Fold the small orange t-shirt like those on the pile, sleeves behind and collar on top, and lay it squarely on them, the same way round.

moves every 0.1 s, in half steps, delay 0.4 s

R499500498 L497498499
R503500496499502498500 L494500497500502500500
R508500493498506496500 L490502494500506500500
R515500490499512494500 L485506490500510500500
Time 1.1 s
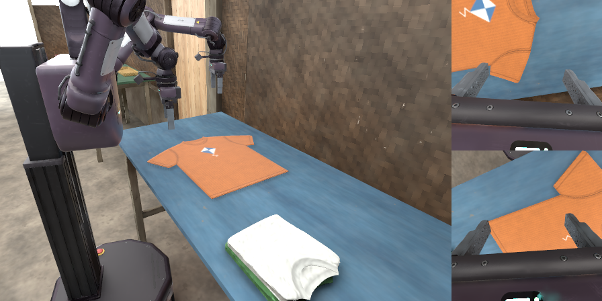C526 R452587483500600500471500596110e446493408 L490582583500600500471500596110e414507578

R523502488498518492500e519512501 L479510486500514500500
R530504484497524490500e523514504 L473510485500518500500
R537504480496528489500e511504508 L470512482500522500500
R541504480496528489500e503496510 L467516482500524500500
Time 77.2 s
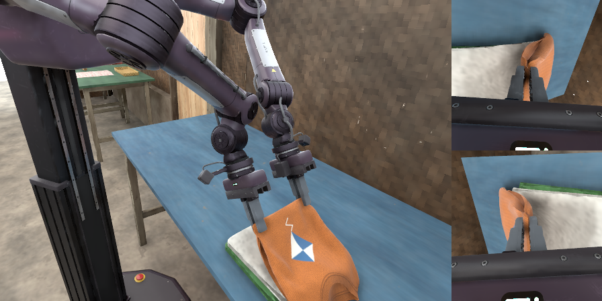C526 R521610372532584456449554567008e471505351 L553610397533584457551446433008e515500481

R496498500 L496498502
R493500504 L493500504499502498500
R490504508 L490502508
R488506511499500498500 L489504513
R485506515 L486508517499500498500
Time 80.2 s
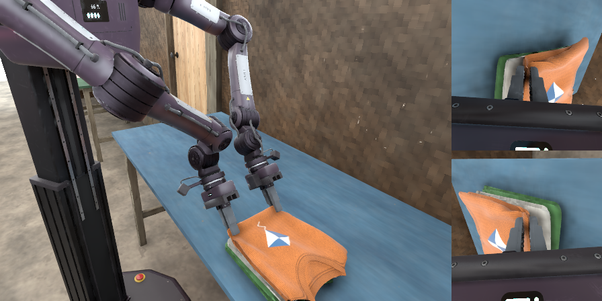C526 R508629390539577449453564561008e460529367 L540629414539577449546436439008e507514495

R496506502496500497500e492510507 L496504500498500496500
R496506500e489512506 L496506500
R496504500e494506506 L496504502497500499500e489514506
R497502499499500498500 L496504502e487516509
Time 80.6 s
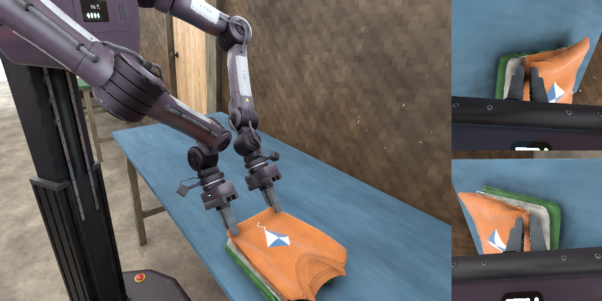C526 R508630390539576448454565560008e459529368 L539629414539576448546435440008e506515495

hold
hold
R497500499
hold
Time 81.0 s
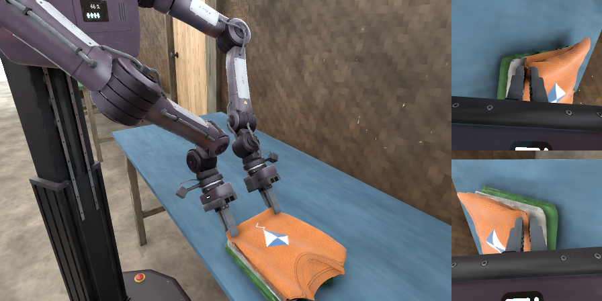C526 R507631390540575447454566559008e458531368 L539631414540574447545433441008e505517496

R497498499500500500511 L497498499500500500511
R498496496 L500496496
R501494493500500500522 L502494495502500499522
R502492492 L502492492
R502492492 L502490492
R500494496 L498496496500500500500
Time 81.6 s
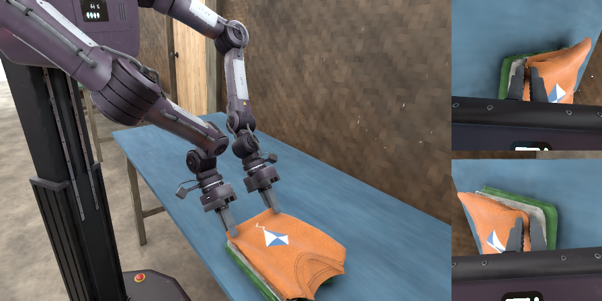C526 R507631391541574447455567559008e457532369 L539631414540574446545433441008e504518496

R496496502 L496498500
R492496507 L492496507
R490494510 L488496511
R485492515 L487492514
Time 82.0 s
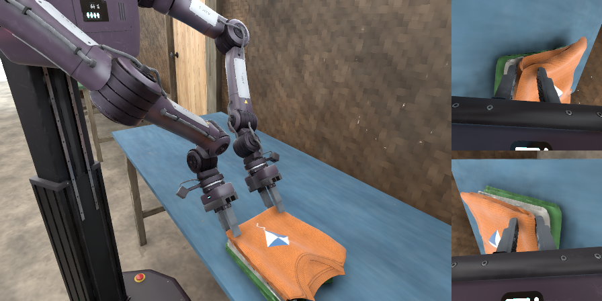C526 R508630390541574447455567559025e458531368 L540630413541574447545433441030e504517496

R484490516 L485490515
R484486516 L485486515
R485484515501500502500 L487482514
R485482510506500503500e493506483 L490480510505500504500
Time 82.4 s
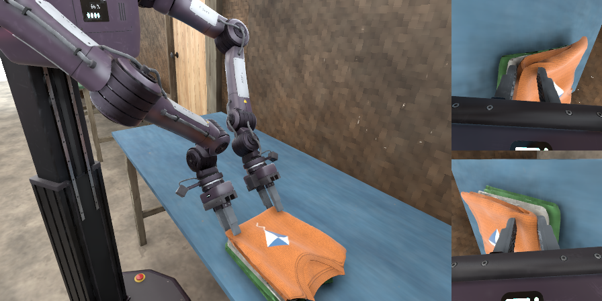C526 R507629391540574447455567559030e458531368 L539629415541574447545433441030e504517498

R489476504511502508500e495504466 L493476508511500508500
R492470498516502512500e500498459 L497468504516500512500
R494464494519500515500 L501464502519500515500
R500466484519500515500 L511464494519500515500
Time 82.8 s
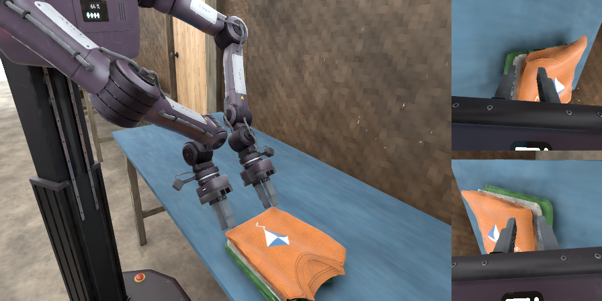C526 R504627394540575447454566559030e457532369 L536627418541574447545433441030e503515502

R506470474518500513500 L519468485518500513500
R511470466516500512500e510470447 L524470478518500513500
R514470463513500511500e510468451 L529470473516500512500
R515472465512500509500 L527470474513500511500
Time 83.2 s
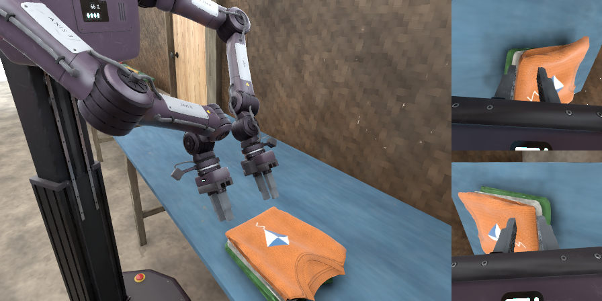C526 R503620395533583456449555566030e456532359 L536620420534583455550444434030e506508504

R512472468512500509500 L523470476512500509500
R512470468511500508500 L521468475511500508500
R512470468511500508511e506470465 L521468475511500508511
R513468470510500506500e513460470 L522468477510500506500e515482448
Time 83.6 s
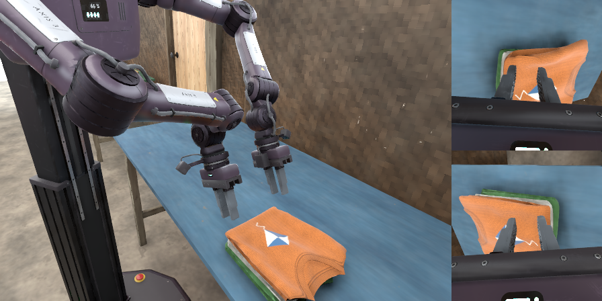C526 R505614388525591467445542572030e457527347 L541614415526591466555458428030e510503497

R512468473508500507523e513458474 L522468477510500506523
R511468474508502507500e513458477 L521466480510500506500
R507468476507500505534e511458478 L517466481507500505534
R506464478505500504500e510458481 L515464485505500504500
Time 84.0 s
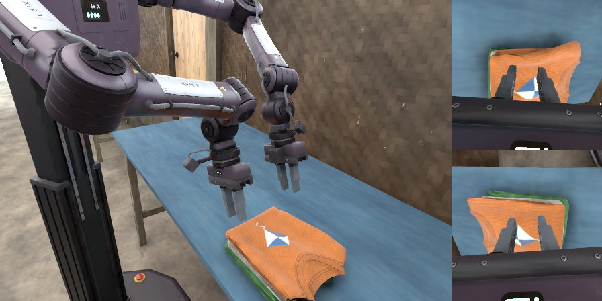C526 R509608381519595475442531575030e457522338 L547607410519595474557468425030e514500488

R506462481505500504520e509458484 L511462487506500503520
R505462484506500503500e509456484 L510462490506500503500
R505460484506500503511e507456485 L511460487505500504512
R503458485505500504500e508456489 L509458488505500504500
